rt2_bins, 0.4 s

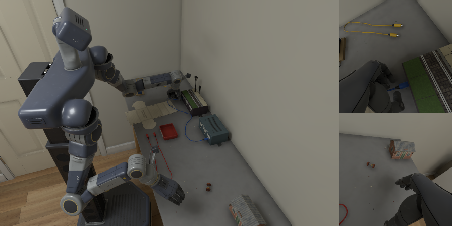R 378 -283 125, 3 27 -96, 90 -42 -9, 96, tips 15 -12 123, 21 106 124, 4 106 125, -13 107 122, -28 104 102. L 490 471 25, 26 -21 -94, 39 -87 30, 10, tips 17 -29 106, 17 -65 108, 7 -43 74, -10 -40 66, -21 -39 60. Base. Camera 355 -824 1020, 4 76 -65, 100 -7 -1

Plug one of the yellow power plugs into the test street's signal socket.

0 128 128 128 128 128 128 0 128 128 128 128 128 128 128 128 128 128 128 128 128 128 128 128 128 130 128 128 128 228 128 128 128 128 128 128 128 128 128 128 128 128 128 128 128 128 128 128
